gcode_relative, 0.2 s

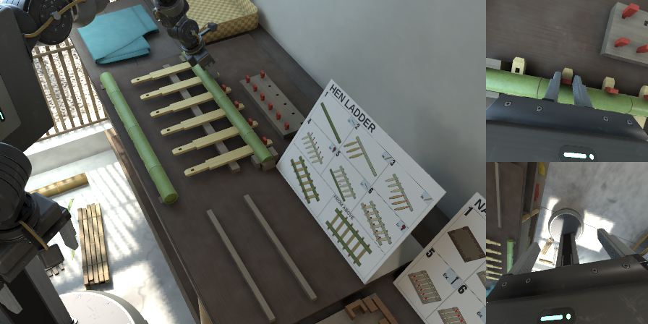R 373 -100 423, 0 0 -100, 0 -100 0, 110. L 84 847 51, 24 35 -90, 83 -56 0, 24. Base. Camera 818 -300 1092, -32 59 -74, 88 48 0

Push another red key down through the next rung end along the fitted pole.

T2 G91 G1 X0.0 Y0.0 Z0.0 A0.0 B0.0 C0.0 S28.5
